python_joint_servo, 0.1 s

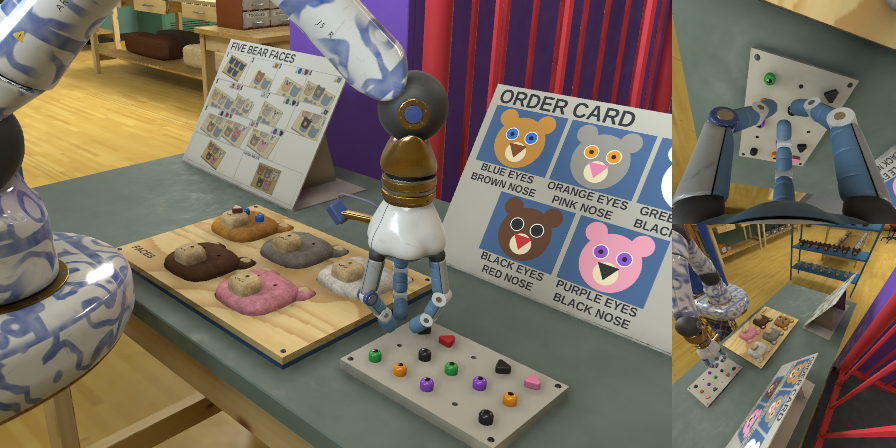R joints 39 36 -6 101 5 44 -34, 399 -331 71, 0 0 -100, 97 -25 0, 18, tips 0 -17 146, 15 9 146, -15 9 147. Torso joints 580. Base. Camera -158 -793 488, 64 66 -38, 72 -69 0
arm.servo_j([0.688, 0.625, -0.111, 1.761, 0.090, 0.764, -0.595])
arm.gripper.move(0.018)
arm.move_thumb(0.000, -0.017, 0.146)
arm.move_index(0.015, 0.009, 0.146)
arm.move_middle(-0.015, 0.009, 0.147)
torso.move(0.580)
base.move(0.000, 0.000, 0.000)

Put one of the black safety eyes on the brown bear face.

arm.servo_j([0.774, 0.726, -0.159, 1.589, 0.139, 0.833, -0.537])
arm.move_index(0.015, 0.008, 0.146)
